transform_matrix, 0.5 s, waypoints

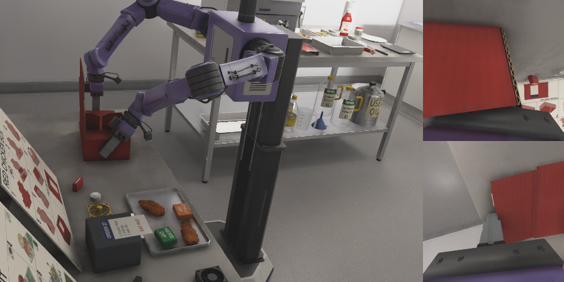R 532 -249 854, 0 5 -100, 4 100 5, 0. L 555 145 876, 65 15 -74, 3 97 23, 24. Base. Camera 754 1462 1603, -36 -82 -44, -93 34 13
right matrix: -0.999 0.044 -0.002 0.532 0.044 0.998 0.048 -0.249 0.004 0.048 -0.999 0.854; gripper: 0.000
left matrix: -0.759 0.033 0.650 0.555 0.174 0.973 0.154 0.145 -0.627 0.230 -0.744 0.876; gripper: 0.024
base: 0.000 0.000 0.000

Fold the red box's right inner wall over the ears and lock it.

right matrix: -0.999 0.039 0.017 0.535 0.042 0.891 0.452 -0.225 0.002 0.452 -0.892 0.889
left matrix: -0.743 0.016 0.669 0.559 0.187 0.965 0.184 0.147 -0.643 0.262 -0.720 0.867; gripper: 0.000
